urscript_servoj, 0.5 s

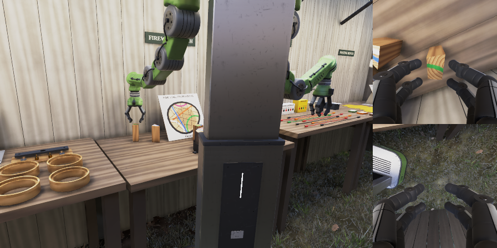R joints 62 -6 53 71 105 165 111, 275 -566 250, 0 0 -100, 36 -93 0, 33, tips 19 -25 147, 18 25 146, -18 25 147, -18 -25 146. L joints 26 37 14 39 145 109 30, 584 441 139, 0 0 -100, -1 100 0, 44, tips 19 30 146, 18 -30 147, -18 -30 147, -18 30 147. Torso joints 817. Base. Camera -880 268 484, 96 -10 -25, -10 -100 2
servoj([1.0889, -0.1062, 0.9327, 1.2389, 1.8282, 2.8806, 1.9378]) # right
rq_move(187) # right
set_thumb([0.019, -0.025, 0.147]) # right
set_index([0.018, 0.025, 0.146]) # right
set_middle([-0.018, 0.025, 0.147]) # right
set_ring([-0.018, -0.025, 0.146]) # right
servoj([0.4524, 0.6417, 0.2459, 0.6723, 2.5352, 1.8965, 0.5189]) # left
rq_move(166) # left
set_thumb([0.019, 0.030, 0.146]) # left
set_index([0.018, -0.030, 0.147]) # left
set_middle([-0.018, -0.030, 0.147]) # left
set_ring([-0.018, 0.030, 0.147]) # left
set_torso([0.817])
set_base([0.000, 0.000, 0.0000])

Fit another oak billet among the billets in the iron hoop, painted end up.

set_thumb([0.019, -0.024, 0.146]) # right
servoj([0.4529, 0.7003, 0.1513, 0.6153, 2.5964, 1.7656, 0.5798]) # left
rq_move(177) # left
set_thumb([0.019, 0.027, 0.146]) # left
set_index([0.018, -0.026, 0.147]) # left
set_middle([-0.018, -0.026, 0.147]) # left
set_ring([-0.018, 0.026, 0.147]) # left
set_base([0.000, 0.000, -0.0001])
